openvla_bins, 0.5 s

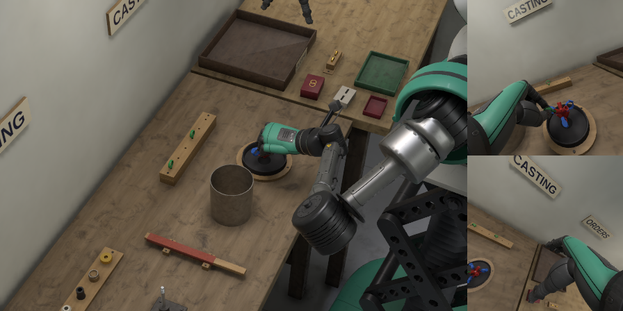R 126 -341 1845, -2 71 71, -86 -37 35, 96, tips 15 -12 123, 21 106 124, 4 106 125, -13 107 122, -28 104 102. L 83 -25 1915, -28 33 90, 89 43 11, 0, tips 15 -41 124, 17 -51 126, 6 -44 65, -10 -42 57, -22 -41 52. Camera 2227, 2 -71 -71

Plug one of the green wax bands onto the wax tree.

128 128 128 128 128 128 255 128 128 128 128 128 128 128 128 128 128 128 128 128 128 128 128 128 132 128 128 128 0 128 130 129 128 125 129 128 128 130 128 129 130 128 128 128
